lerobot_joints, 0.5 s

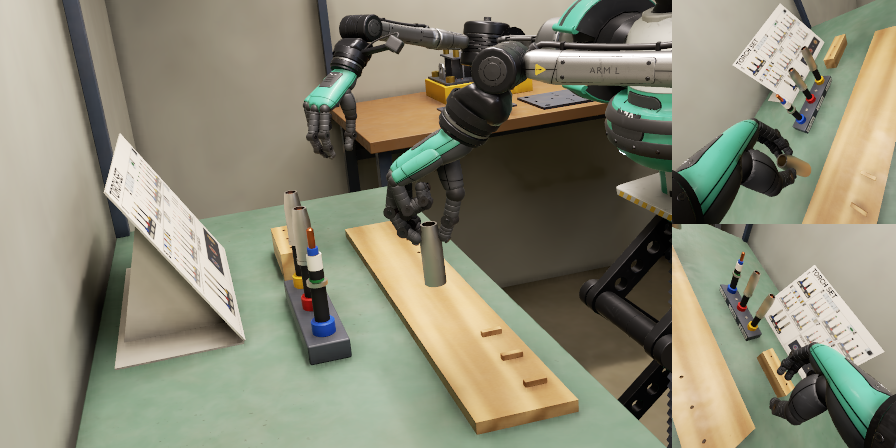R joints 89 72 -68 103 91 -68 0, 529 -287 182, -1 0 -100, 86 52 -1, 34, tips 15 22 124, 24 72 126, 6 71 125, -10 41 66, -22 39 59. L joints 124 67 -108 108 99 -57 5, 519 223 184, -1 0 -100, -81 58 1, 17, tips 16 -30 124, 23 -62 125, 6 -63 125, -10 -41 57, -21 -41 51. Torso joints 248. Base. Camera 774 1106 519, -15 -93 -32, -97 20 -12
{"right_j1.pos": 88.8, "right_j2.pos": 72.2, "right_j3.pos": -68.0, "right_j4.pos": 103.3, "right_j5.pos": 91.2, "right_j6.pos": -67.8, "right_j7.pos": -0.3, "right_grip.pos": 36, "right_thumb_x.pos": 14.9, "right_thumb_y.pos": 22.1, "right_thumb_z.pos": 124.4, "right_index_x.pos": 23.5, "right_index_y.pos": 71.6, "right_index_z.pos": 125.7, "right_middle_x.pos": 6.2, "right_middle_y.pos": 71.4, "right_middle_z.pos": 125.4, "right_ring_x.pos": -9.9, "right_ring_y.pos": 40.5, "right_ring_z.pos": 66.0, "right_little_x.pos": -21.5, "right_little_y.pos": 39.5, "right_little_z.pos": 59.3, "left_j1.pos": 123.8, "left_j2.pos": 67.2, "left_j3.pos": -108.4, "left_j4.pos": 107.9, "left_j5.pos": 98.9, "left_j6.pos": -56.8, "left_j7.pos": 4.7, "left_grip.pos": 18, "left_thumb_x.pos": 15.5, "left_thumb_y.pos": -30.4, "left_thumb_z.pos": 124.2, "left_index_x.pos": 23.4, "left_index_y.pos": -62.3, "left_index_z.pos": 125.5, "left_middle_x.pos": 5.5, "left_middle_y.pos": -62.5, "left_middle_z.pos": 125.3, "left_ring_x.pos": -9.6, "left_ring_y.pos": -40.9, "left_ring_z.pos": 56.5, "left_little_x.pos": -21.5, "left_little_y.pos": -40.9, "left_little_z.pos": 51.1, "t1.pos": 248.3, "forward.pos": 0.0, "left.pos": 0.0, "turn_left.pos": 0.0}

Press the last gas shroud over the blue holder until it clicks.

{"right_j1.pos": 88.5, "right_j2.pos": 72.1, "right_j3.pos": -68.2, "right_j4.pos": 103.2, "right_j5.pos": 91.1, "right_j6.pos": -67.5, "right_j7.pos": -0.4, "right_grip.pos": 36, "right_thumb_x.pos": 15.2, "right_thumb_y.pos": 21.7, "right_thumb_z.pos": 124.4, "right_index_x.pos": 23.5, "right_index_y.pos": 71.7, "right_index_z.pos": 125.6, "right_middle_x.pos": 6.2, "right_middle_y.pos": 70.9, "right_middle_z.pos": 125.4, "right_ring_x.pos": -9.9, "right_ring_y.pos": 40.7, "right_ring_z.pos": 65.3, "right_little_x.pos": -21.3, "right_little_y.pos": 39.4, "right_little_z.pos": 58.7, "left_j1.pos": 120.8, "left_j2.pos": 44.1, "left_j3.pos": -102.4, "left_j4.pos": 82.7, "left_j5.pos": 110.1, "left_j6.pos": -60.2, "left_j7.pos": -6.7, "left_grip.pos": 2, "left_thumb_x.pos": 15.5, "left_thumb_y.pos": -48.4, "left_thumb_z.pos": 118.2, "left_index_x.pos": 21.9, "left_index_y.pos": -52.7, "left_index_z.pos": 122.5, "left_middle_x.pos": 5.4, "left_middle_y.pos": -53.4, "left_middle_z.pos": 122.0, "left_ring_x.pos": -10.1, "left_ring_y.pos": -43.3, "left_ring_z.pos": 56.2, "left_little_x.pos": -21.1, "left_little_y.pos": -40.7, "left_little_z.pos": 51.1, "t1.pos": 250.5, "forward.pos": -0.1, "left.pos": 0.0, "turn_left.pos": 0.0}
